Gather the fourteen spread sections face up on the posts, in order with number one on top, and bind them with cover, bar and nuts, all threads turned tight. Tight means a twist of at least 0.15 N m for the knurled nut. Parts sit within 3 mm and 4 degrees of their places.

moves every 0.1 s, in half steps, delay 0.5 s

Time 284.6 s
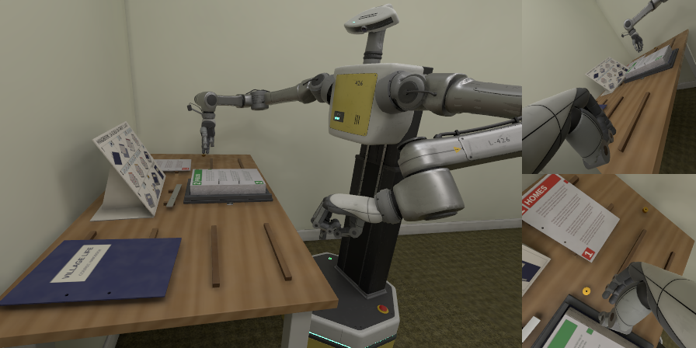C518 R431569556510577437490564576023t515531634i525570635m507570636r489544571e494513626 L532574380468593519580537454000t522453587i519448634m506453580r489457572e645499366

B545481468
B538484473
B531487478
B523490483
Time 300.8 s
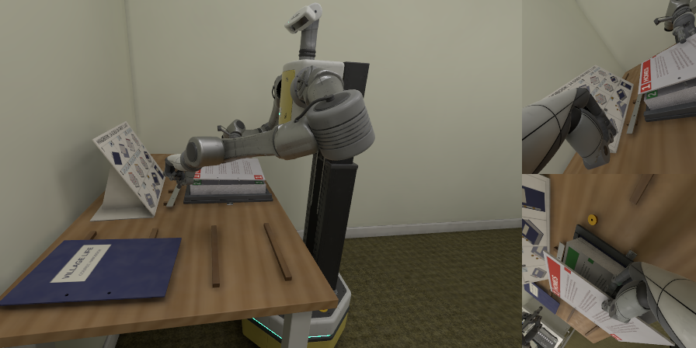C518 R464574534508499400489599498000t519551632i525566634m507565634r488547560e517559652 L435574444473593526566537435000t522453587i519450634m506453580r489457572e535511370

Rt502532480
Rt502532480
Rt502532480
Rt502532480
R503496502499498502500t502532480
R503494502t502532480
R504494505500496500500t502532480
R504494505t502532480
R503498502t502532480
R502504501t502532480
R502506501497498500500t502532480
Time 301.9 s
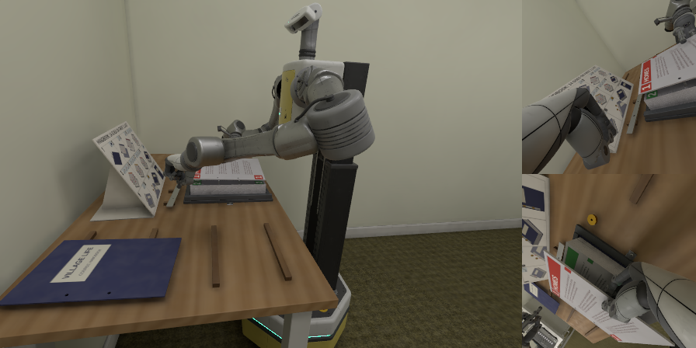C518 R464574534508499400489599498000t519551632i525566634m507565634r488547560e517559652 L435574444473593526566537435000t522453587i519450634m506453580r489457572e535511370

Rt502532480
Rt502532480
Rt502532480
Rt502532480
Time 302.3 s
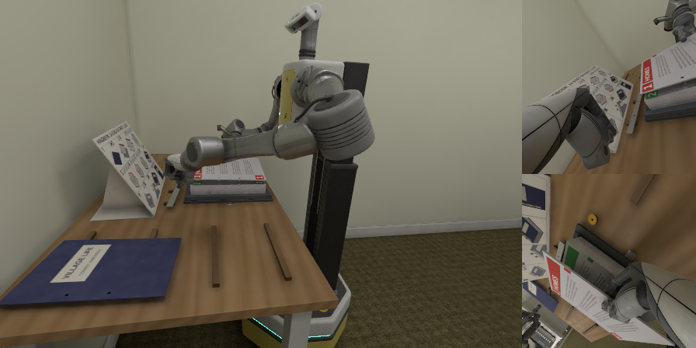C518 R465573535510500400489599498000t519551632i525566634m507565634r488547560e516558653 L435574444473593526566537435000t522453587i519450634m506453580r489457572e535511370

Rt502532480
Rt502532480
Rt502532480
Rt502532480
Rt502532480
Rt502532480
R502502501504500498500t502532480
R500506500512500494500t502532480
R497510500517500491500t502532480
R496512499520500490500t502532480
R498510499525500494500t500517492i498490497m499494498
